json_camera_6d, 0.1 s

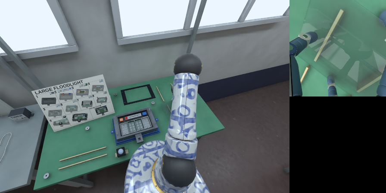R 282 87 952, 33 52 79, -90 43 9, 132, tips 0 -49 149, 83 27 140, -82 26 140. Base. Camera 1605, 0 -64 -77
{"arm": {"position": [0.282, 0.087, 0.952], "rotation": [0.288, 0.738, -0.611, -0.899, 0.427, 0.092], "gripper": 0.132, "thumb": [0.000, -0.049, 0.149], "index": [0.083, 0.027, 0.140], "middle": [-0.082, 0.026, 0.140]}, "base": [0.000, 0.000, 0.000]}

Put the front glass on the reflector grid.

{"arm": {"position": [0.282, 0.084, 0.948], "rotation": [0.287, 0.739, -0.610, -0.902, 0.423, 0.088], "gripper": 0.116, "thumb": [0.000, -0.047, 0.149], "index": [0.026, 0.015, 0.147], "middle": [-0.026, 0.015, 0.146]}, "base": [0.000, 0.000, 0.000]}
